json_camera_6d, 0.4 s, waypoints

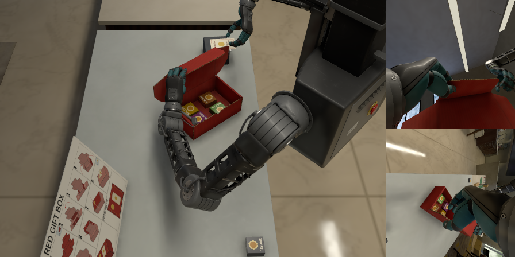R 157 -364 1823, -67 55 50, 42 84 -35, 33, tips 15 23 124, 21 71 125, 4 71 125, -12 72 122. L -37 -211 1675, 21 -66 72, 11 75 65, 0, tips 17 -40 123, 22 -51 126, 5 -51 125, -13 -49 122. Base. Camera 1416, 1 -64 -77
{"right": {"position": [0.157, -0.364, 1.823], "rotation": [0.612, 0.021, 0.791, 0.421, 0.838, -0.348], "gripper": 0.033, "thumb": [0.015, 0.023, 0.124], "index": [0.021, 0.071, 0.125], "middle": [0.004, 0.071, 0.125], "ring": [-0.012, 0.072, 0.122]}, "left": {"position": [-0.037, -0.211, 1.675], "rotation": [0.971, 0.055, -0.233, 0.114, 0.748, 0.654], "gripper": 0.000, "thumb": [0.017, -0.040, 0.123], "index": [0.022, -0.051, 0.126], "middle": [0.005, -0.051, 0.125], "ring": [-0.013, -0.049, 0.122]}, "base": [0.000, 0.000, 0.000]}

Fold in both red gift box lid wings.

{"right": {"position": [0.157, -0.364, 1.823], "rotation": [0.612, 0.021, 0.791, 0.421, 0.838, -0.348], "gripper": 0.033, "thumb": [0.015, 0.023, 0.125], "index": [0.021, 0.071, 0.125], "middle": [0.004, 0.070, 0.124], "ring": [-0.012, 0.072, 0.122]}, "left": {"position": [-0.036, -0.194, 1.697], "rotation": [0.967, 0.254, 0.005, -0.138, 0.506, 0.851], "gripper": 0.000, "thumb": [0.020, -0.070, 0.108], "index": [0.019, -0.030, 0.115], "middle": [0.005, -0.042, 0.120], "ring": [-0.011, -0.042, 0.119]}, "base": [0.000, 0.000, 0.000]}
